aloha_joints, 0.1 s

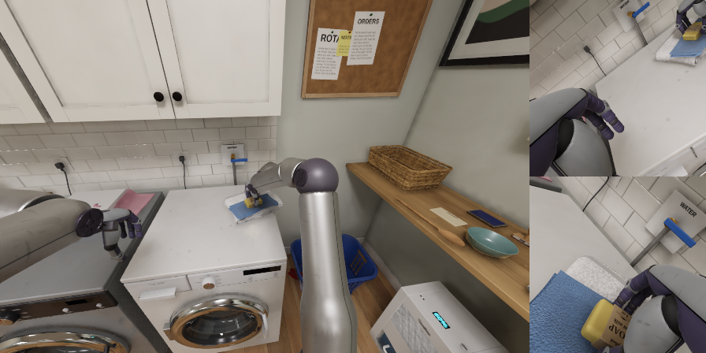R joints 21 25 97 -42 15 23, 568 -508 73, 4 -1 -100, 97 -25 4, 46, tips 17 20 137, 25 83 138, 6 83 138, -15 83 134. L joints -38 28 91 -25 38 14, 526 -27 213, 0 0 -100, -82 58 0, 61, tips 17 -13 137, 26 -89 138, 6 -90 138, -15 -90 134. Camera 34 -64 619, 61 -61 -51, -70 -71 0
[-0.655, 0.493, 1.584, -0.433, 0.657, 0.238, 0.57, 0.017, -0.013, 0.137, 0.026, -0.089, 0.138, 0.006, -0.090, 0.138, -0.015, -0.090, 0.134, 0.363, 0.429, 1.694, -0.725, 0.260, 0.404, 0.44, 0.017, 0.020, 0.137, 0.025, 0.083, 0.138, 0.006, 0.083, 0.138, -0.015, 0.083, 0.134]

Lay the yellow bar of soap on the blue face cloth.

[-0.655, 0.493, 1.584, -0.433, 0.657, 0.238, 0.58, 0.017, -0.013, 0.137, 0.026, -0.089, 0.138, 0.005, -0.091, 0.137, -0.015, -0.090, 0.134, 0.364, 0.430, 1.696, -0.731, 0.257, 0.409, 0.52, 0.017, 0.011, 0.137, 0.026, 0.092, 0.138, 0.005, 0.093, 0.137, -0.016, 0.091, 0.134]
